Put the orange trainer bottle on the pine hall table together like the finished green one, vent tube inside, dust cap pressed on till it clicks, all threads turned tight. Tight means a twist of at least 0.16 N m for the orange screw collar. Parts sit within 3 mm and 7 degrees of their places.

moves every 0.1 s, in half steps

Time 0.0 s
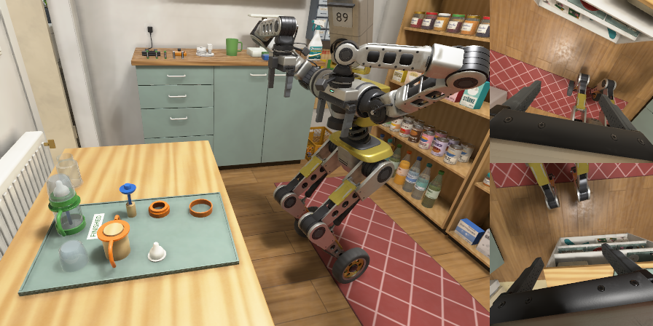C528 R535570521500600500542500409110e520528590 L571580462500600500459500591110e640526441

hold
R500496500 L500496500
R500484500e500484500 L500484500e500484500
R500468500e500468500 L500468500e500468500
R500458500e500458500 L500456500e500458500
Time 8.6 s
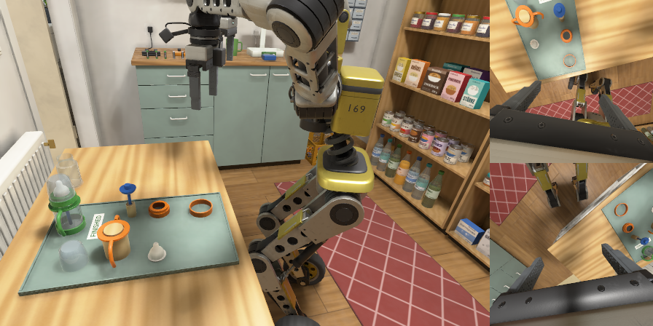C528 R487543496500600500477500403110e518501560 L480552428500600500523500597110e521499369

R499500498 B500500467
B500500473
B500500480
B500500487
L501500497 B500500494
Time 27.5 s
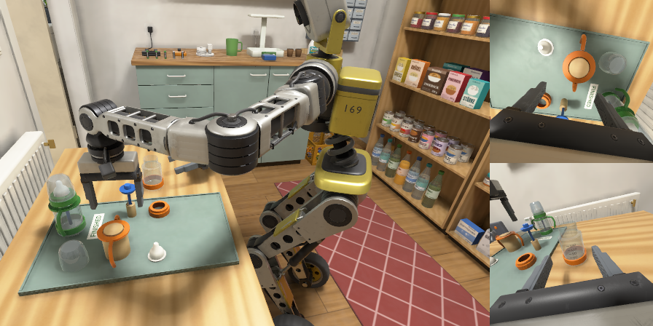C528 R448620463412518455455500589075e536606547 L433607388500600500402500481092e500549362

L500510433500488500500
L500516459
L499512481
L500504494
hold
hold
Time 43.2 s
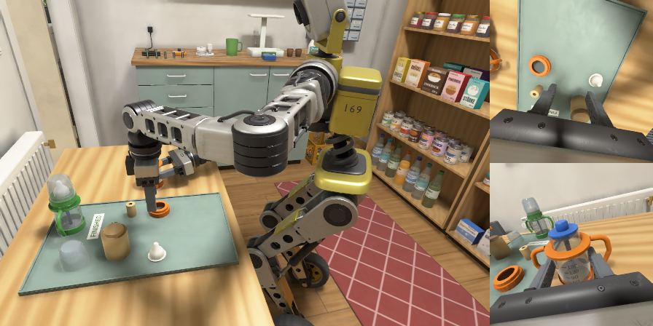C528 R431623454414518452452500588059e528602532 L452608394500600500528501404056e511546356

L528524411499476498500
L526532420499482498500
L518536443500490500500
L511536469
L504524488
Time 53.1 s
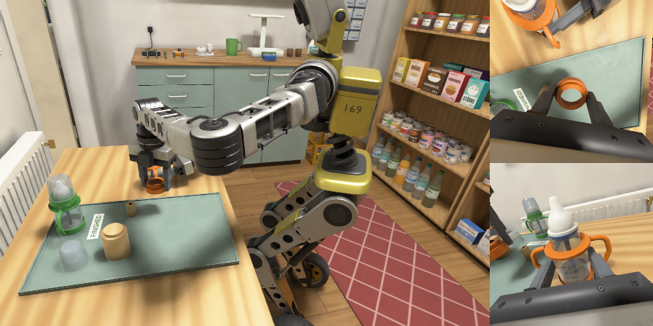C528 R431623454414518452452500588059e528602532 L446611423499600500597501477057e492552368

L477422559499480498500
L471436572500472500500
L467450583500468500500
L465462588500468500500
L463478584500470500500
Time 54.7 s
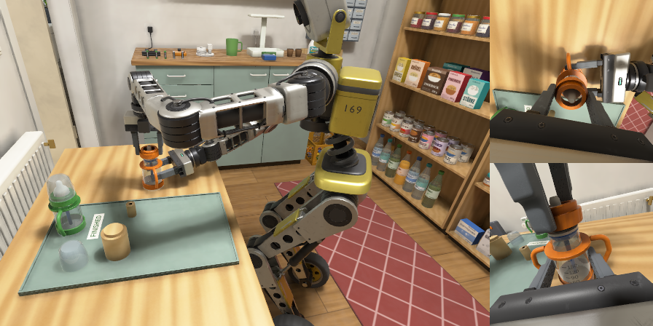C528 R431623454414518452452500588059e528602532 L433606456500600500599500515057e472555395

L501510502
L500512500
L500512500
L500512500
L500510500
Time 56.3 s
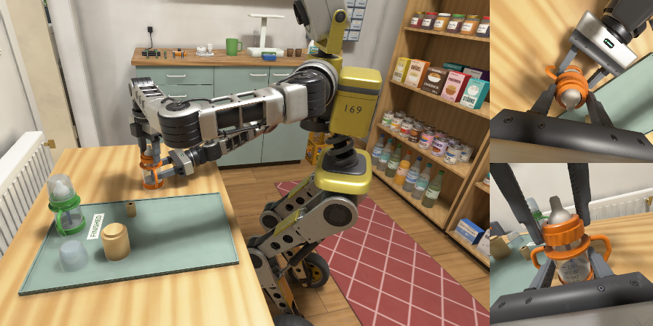C528 R431623454414517453452500588059e528603532 L433610456500600500571500429057e472555395

L500504500500608500500
L498504501500608500500
L498504501500608500500
L500504500501608502500
L500504500501608502500e498492501
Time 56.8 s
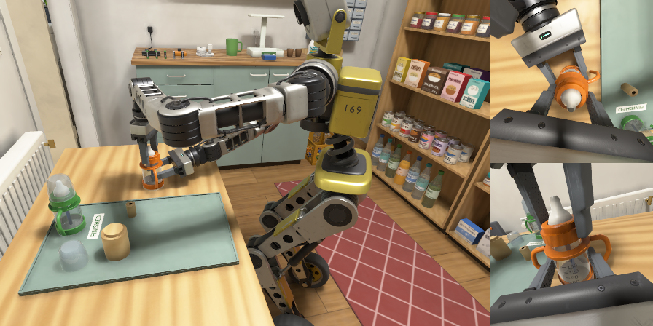C528 R431623454414517453452500588059e528603532 L433611456500600500478500403057e472555395

L498504501500608500500
L498504501500608500500
L498504501501610502500
L500504500501610502500
L498504501500608500500
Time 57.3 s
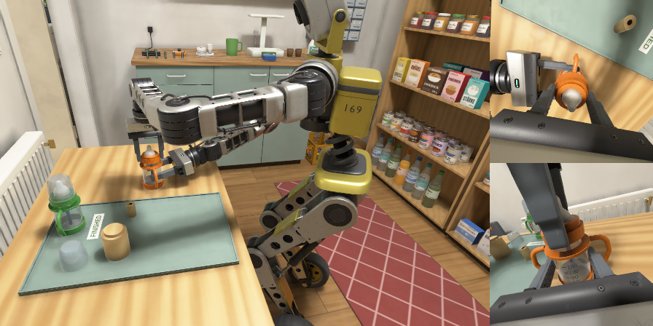C528 R431623454414517453452500588059e528603532 L433611456500600500405500468057e472554395

L498504501500608500500
L500504500500608500500
L500504500501608502500
L500504500500608500500
L498504501500608500500
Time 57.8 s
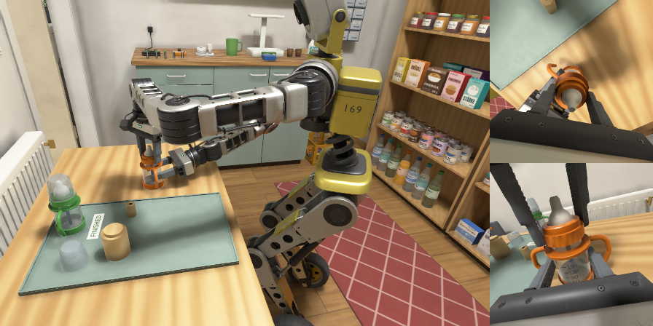C528 R431623454414517453452500588059e528603532 L433611456500600500417500555057e472553395

L498504501500608500500e501492497
L500504500500608500500
L500506500500608500500
L500506500500608500500
L500504500500608500500
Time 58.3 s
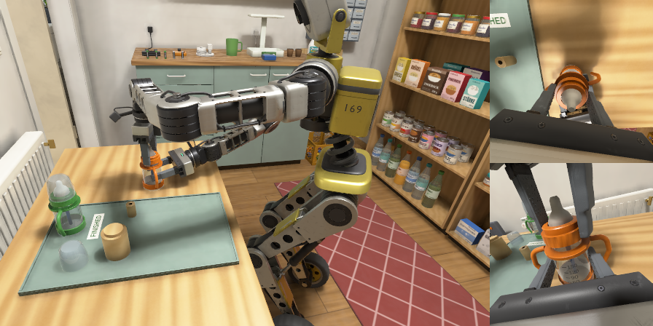C528 R431623454414517453452500588059e528602532 L433611456500600500513500599057e472552395

L500506500500608500500
L500506500500602500500
L500504500500564500500
hold
L500504500500504500500
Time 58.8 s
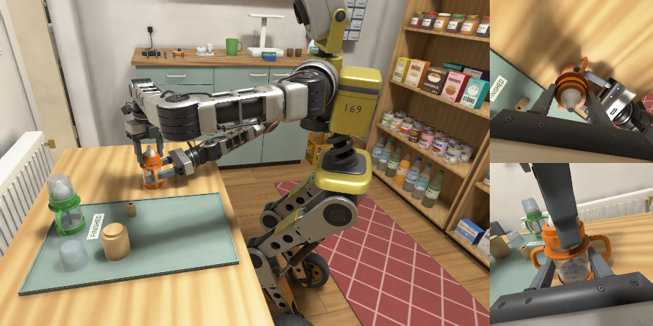C528 R431623454414517453452500588059e528602532 L433611456500600500572500569057e472552395

hold
L500504500500502500513
hold
L500502500500492500500
L500500500500456500500
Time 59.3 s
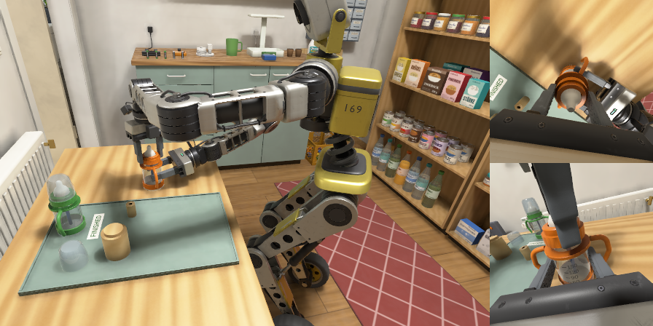C528 R431623454414518452452500588059e528602532 L433611456500600500568500573057e472552395

L500502500500420500500
L500502500500402500500
L500500500500398500500e501498497
L500498500500398500500
L500498500500400500500
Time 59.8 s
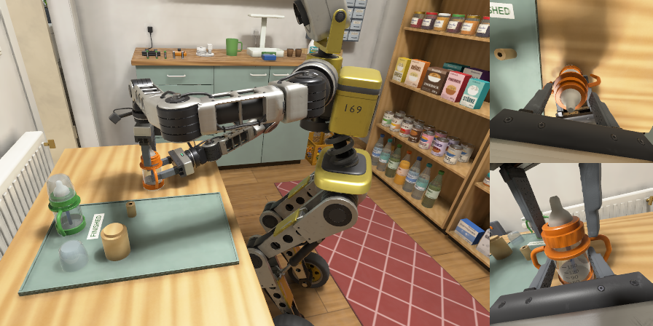C528 R431623454414518452452500587059e528602532 L433611456500600500492500600070e472552395

L500500500498400501500
L499500498498398501500
L500500500500398500500
L500500500500398500500
L500500500500398500500e501498497
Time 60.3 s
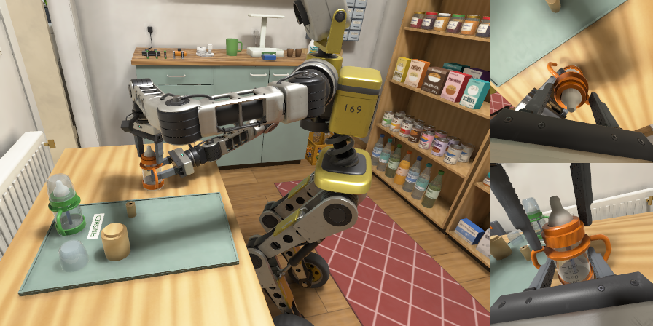C528 R431623454414518452452500588059e528602532 L433611456500600500409500542070e472553395

L500500500500400500500
L500500500500400500500
L500500500500398500500
L500500500500398500500
L500500500498400501500
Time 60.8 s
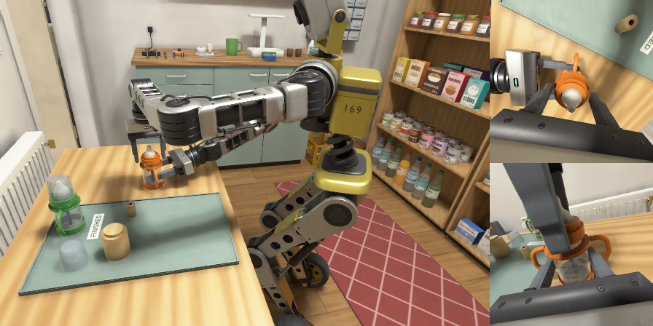C528 R431623454414518452452500588059e528602532 L433611456500600500414500449070e472554395

L500500500498400501500
L500500500500406500500
L500500500500440500500
hold
hold
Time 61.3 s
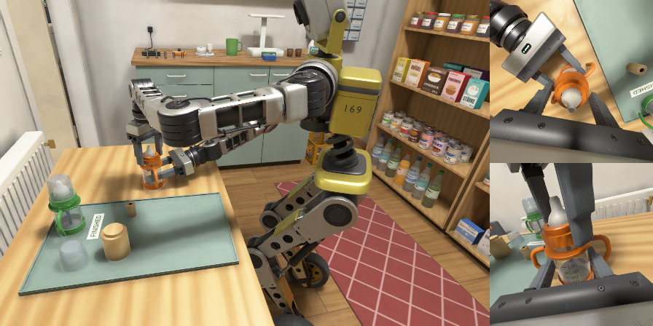C528 R431623454414518452452500588059e528602532 L433611456500600500453500412070e472555395

L500500500500500500470
hold
hold
hold
L500500500500508500500
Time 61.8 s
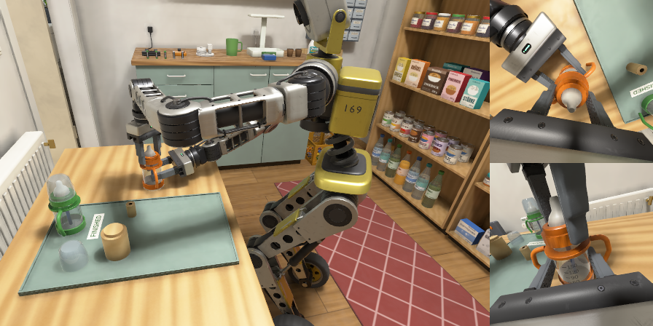C528 R431623454414518452452500588059e528602532 L433611456500600500453500412056e472555395

L502502499500544500500
L502502499500582500500e499490498
L500502500500598500500
L500502500500602500500
L500502500500602500500
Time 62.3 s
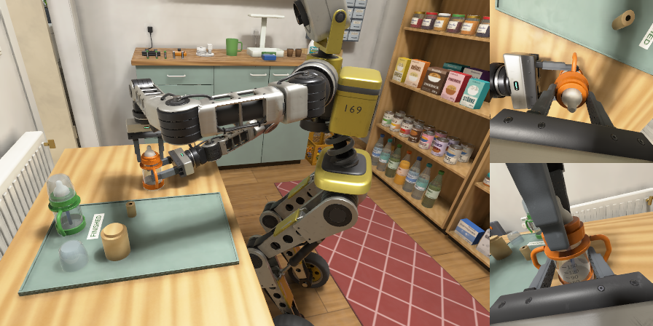C528 R431623454414518452452500588059e528602532 L433611456500600500404500473056e472553395

L499502498500602500500
L499500498500602500500
L499500498500602500500
L499502498500602500500
L500502500500602500500
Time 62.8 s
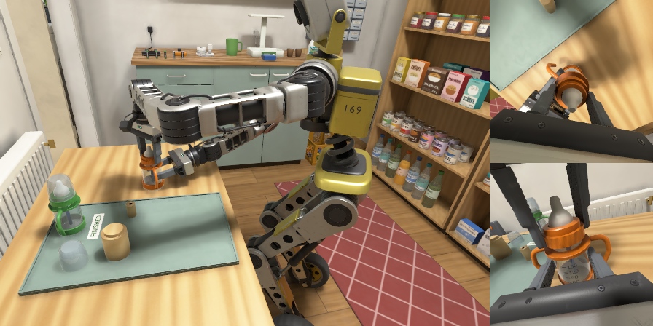C528 R431623454414518452452500588059e528602532 L433611456500600500423500564056e472553395

L498500501500602500500
L498500501500602500500
L498500501501602502500
L500500500501602502500e498488501
L499500498501602502500
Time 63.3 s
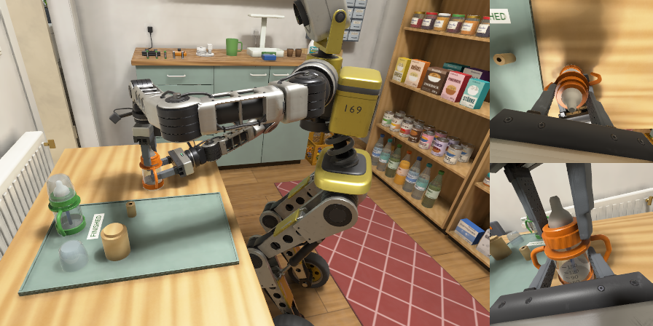C528 R431623454414518453452500588059e528602532 L433612456501600500499500600056e472552395

L498500501501602502500
L498502501499602503500
L498500501499594503500
L498500501501558502500
L498500501501520502500
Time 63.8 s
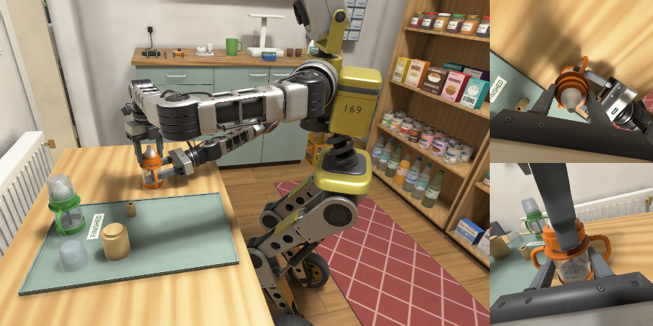C528 R431623454414517453452500588059e528603532 L433612456501600500574499568056e472552395

hold
hold
L498500501501500502514
hold
L500500500
hold
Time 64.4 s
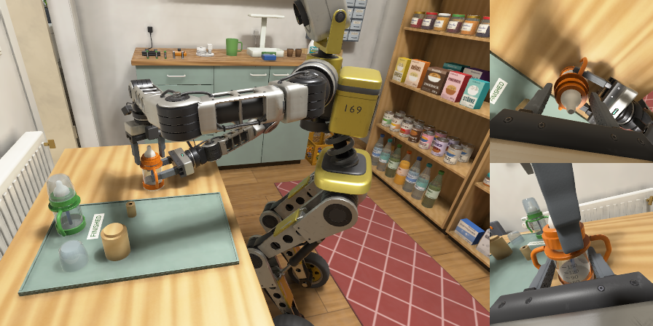C528 R431623454414518452452500588059e528602532 L433612456500600500574500567070e472552395

L500500500498476501500
L500500500500436500500
L500500500500408500500
L500500500500400500500
L501500502500400500500
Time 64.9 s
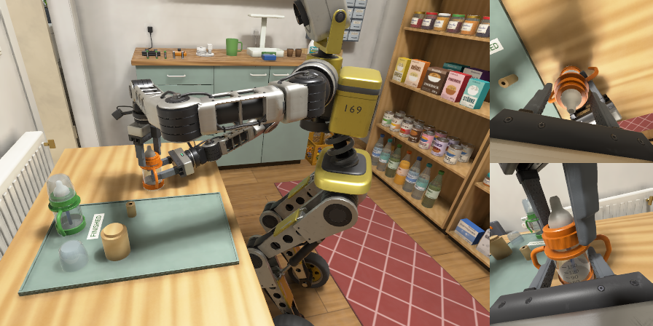C528 R431623454414518452452500588059e528602532 L433612456500600500523500597070e472552395

L500500500500400500500
L500500500500400500500
L500500500500398500500
L500500500500398500500e500498500
L500500500500400500500
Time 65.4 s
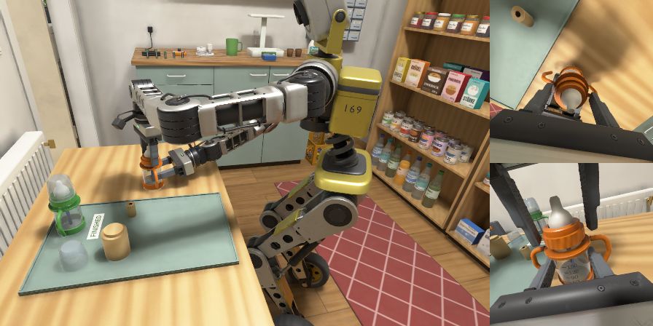C528 R431623454414518452452500588059e528602532 L433612456500600500433500574070e472553395

L500500500500400500500
L502502499500398500500
L500500500500398500500
L500500500500400500500
L500500500500400500500
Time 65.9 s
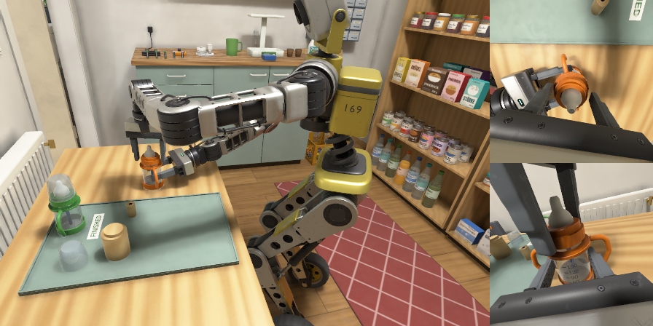C528 R431623454414518452452500588059e528602532 L433612456500600500401500488070e472554395

L500500500500398500500e501496497
L500500500500398500500
L500498500500400500500
L500500500500400500500
L500500500498400501500
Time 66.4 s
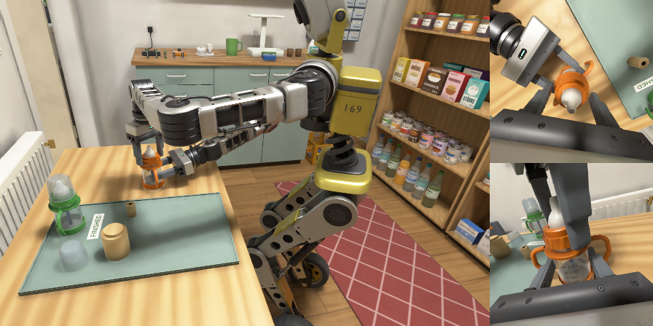C528 R431623454414518452452500588059e528602532 L433612456500600500453500412070e472554395

L500500500500422500500
L500500500500462500500
hold
hold
L501500502500500500470
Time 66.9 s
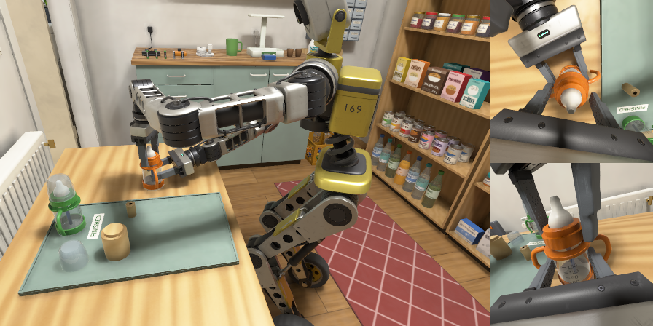C528 R431623454414518452452500588059e528602532 L433612456500600500487500401070e472555395

hold
L500500500
hold
L500500500500524500500
L500500500500564500500
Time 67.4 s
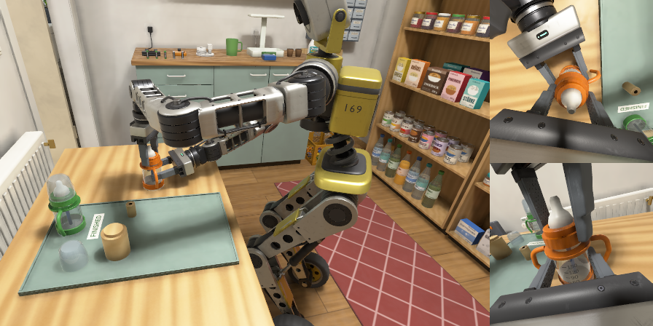C528 R431623454414518453452500588059e528602532 L433612456500600500480500402057e472555395

L500500500500592500500
L500500500500600500500
L500500500500600500500
L500500500500600500500
L500500500500602500500
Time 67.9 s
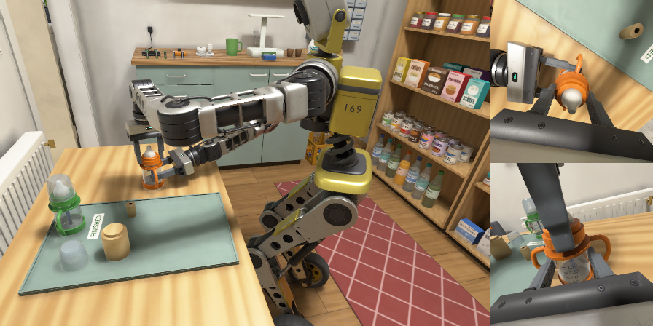C528 R431623454414518452452500588059e528602532 L433612456500600500410500456057e472554395

L500500500500602500500
L499500498500600500500e499490498
L499500498500600500500
L499500498500602500500
L500500500500602500500
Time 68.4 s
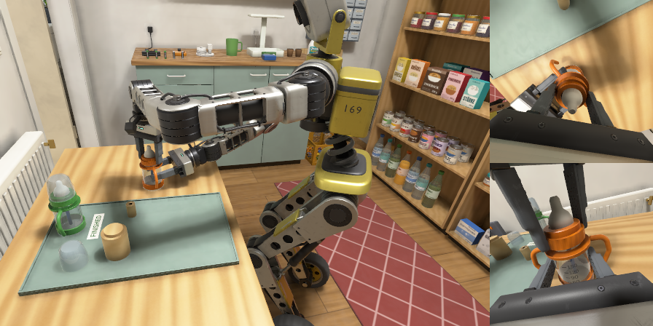C528 R431623454414518452452500588059e528602532 L433612456501600500413500549057e472553395

L498500501501600502500
L498500501501600502500
L499500498500600500500
L499500498498602501500
L498500501501594502500
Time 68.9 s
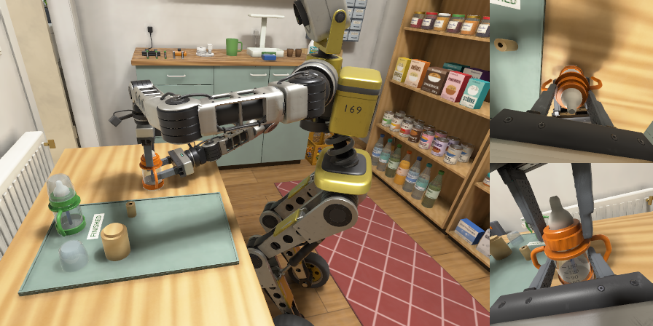C528 R431623454414518453452500588059e528602532 L433612456501600500490500599057e472553395

L498500501501578502500
L498500501501560502500
L498500501501544502500
L500500500498532501500
L500500500498522501500
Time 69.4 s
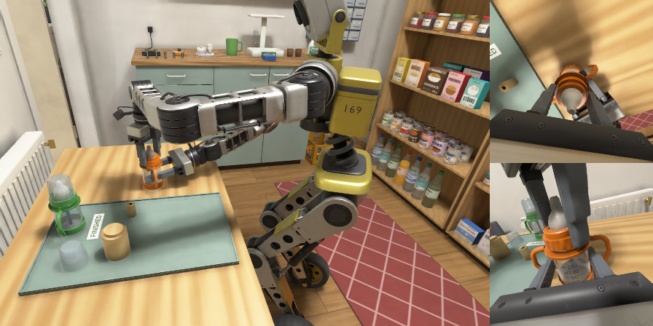C528 R431623454413518453452500588059e528603532 L433612456501600500541500591057e472553395

L500500500501512502500
L498500501501506502500
hold
hold
L500500500500508500500
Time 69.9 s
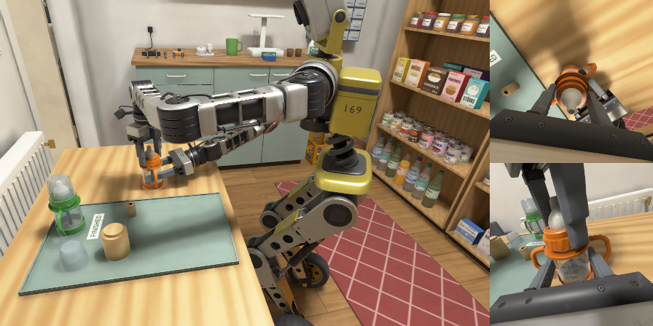C528 R431623454413518453453500588059e528603532 L433612456500600500546500589057e472553395

L500500500500516500500
Le500494500
hold
hold
hold
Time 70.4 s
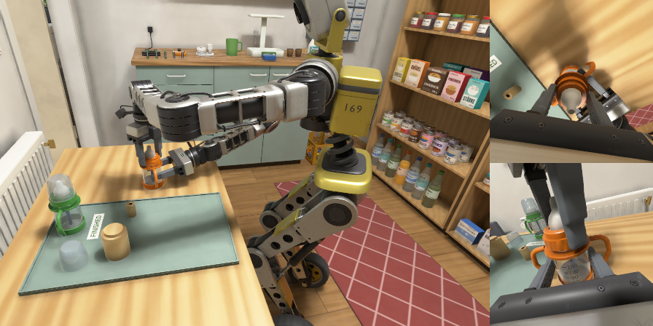C528 R431623454413518453453500588059e528602531 L433612456501600500551500586057e472552395

L498500501501514502500
L498500501501524502500
L498500501500524500500
L500500500500520500500
hold
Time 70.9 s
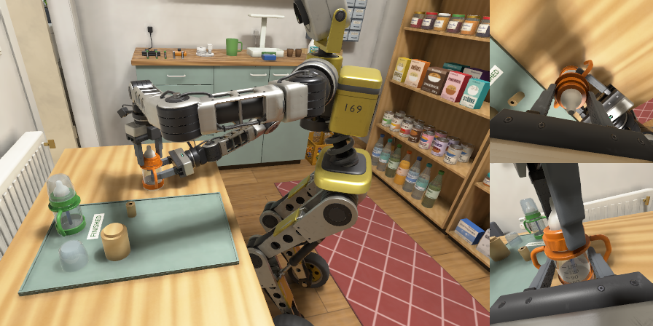C528 R431623454413518454454500589059e528602531 L433612456500600500562500578058e472552395

hold
L500500500500506500518
hold
hold
hold
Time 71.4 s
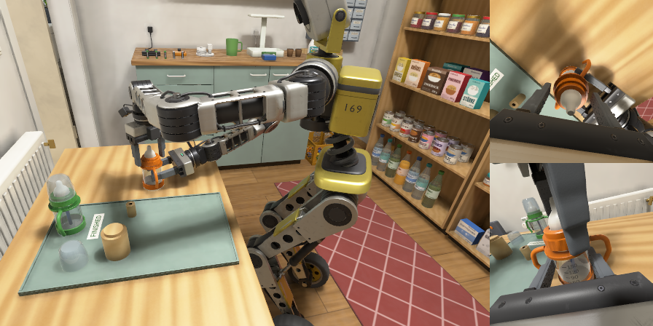C528 R431623454414518452451500587059e528602532 L433612456500600500565500576075e472552395

L502496499500500500500
L501478497500492500500
L498458496500482500500
L497442493500474500500
L496434484500468500505
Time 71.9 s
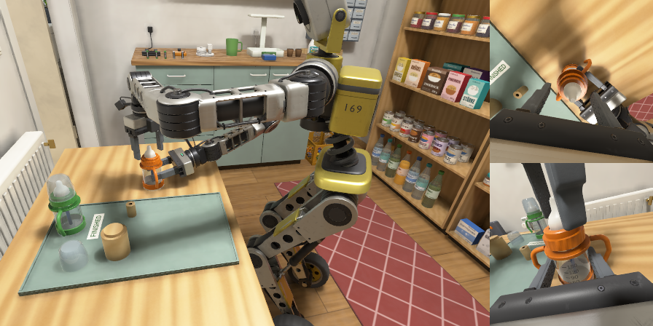C528 R431623454414518452452500588059e528602532 L433604455500600500555500583075e472549394

L494438474500466500500
L493448466500464500500
L491462458499464498500
L489472453499466498500
L486480445498466501500
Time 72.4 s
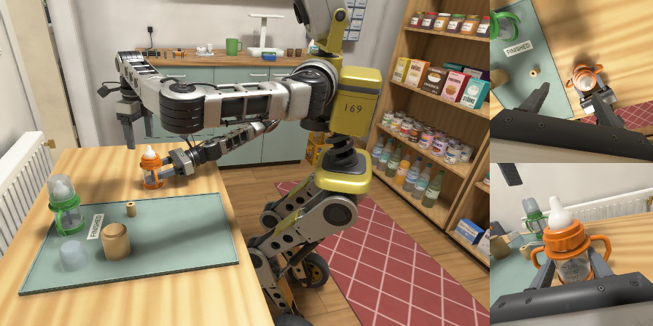C528 R431623454414518452452500588059e528602532 L431591445500600500525500597080e475544388

L485486441498464501500
L483494433500464500500
L484500429500466500500
L482504425500466500500
L482504425500466500500
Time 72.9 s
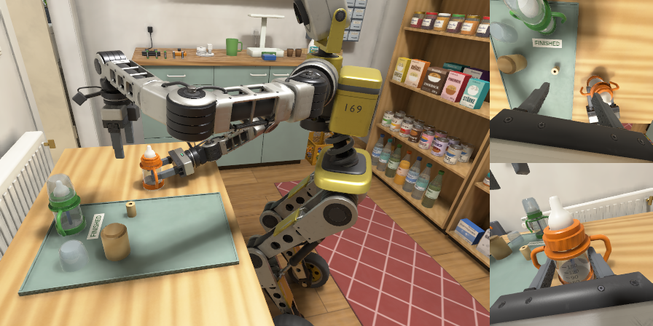C528 R431623454414518452452500588059e528602532 L426590426500600500491500600080e480544380

L482504425500464500500
L482502425500464500500
L482502425498466501500
L482502425498466501500
L482504425500464500500
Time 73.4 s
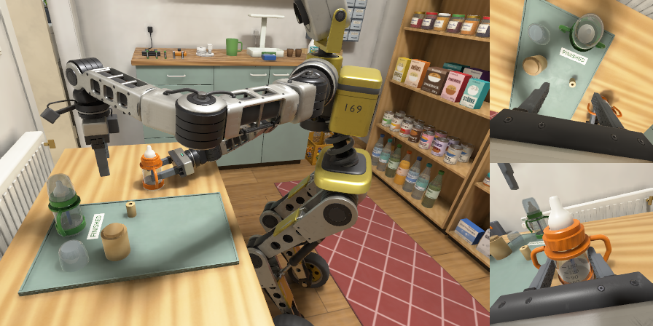C528 R431623454414518452452500588059e528602532 L421590405500600500458500591080e485545374

L482504425500466500500e511494491
L482504425500466500500
L482504430500464500500
L483510433498464501500
L484516440498466501500
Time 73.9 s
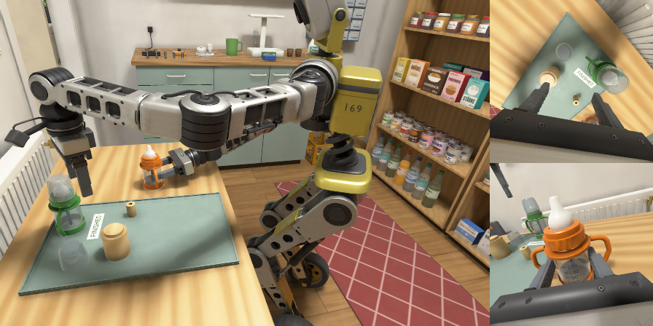C528 R431623454414518452452500588059e528602532 L417592387501600501433500574080e487544373

L486524445498466501500
L489530453500466500500
L490540459500466500500
L492552464498464501500
L493560473498466501500
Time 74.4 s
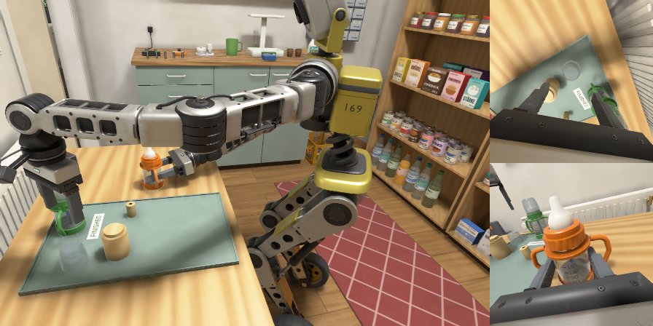C528 R431623454414518452452500588059e528602532 L413602373501600500411501545080e485547374

L495562483501470502500
L497554493501476502500
L498538496500484500500
L500520500500492500500
hold
